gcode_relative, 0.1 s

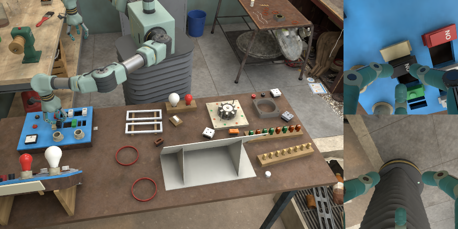R 390 -290 1004, -2 -1 -100, -91 -40 2, 66, tips 0 -41 147, 36 20 147, -35 20 147. L 624 259 898, 0 0 -100, -8 -100 0, 27, tips 0 22 146, 18 -10 146, -18 -10 145. Base. Camera 477 1308 1903, -28 -62 -73, -91 40 1

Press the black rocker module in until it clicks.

T1 G91 G1 X0.0 Y0.0 Z0.0 A0.0 B0.0 C0.0 S66.4
T2 G91 G1 X-1.2 Y0.3 Z0.5 A0.0 B0.0 C4.2 S21.3
